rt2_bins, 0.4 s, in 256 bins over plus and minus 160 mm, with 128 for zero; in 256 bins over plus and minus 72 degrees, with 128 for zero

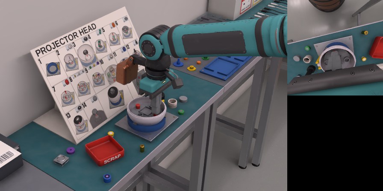R 619 47 69, 1 0 -100, -12 99 0, 0. Camera -72 837 803, 57 -61 -55, -73 -69 1

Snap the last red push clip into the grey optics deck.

0 129 128 139 128 128 128 255
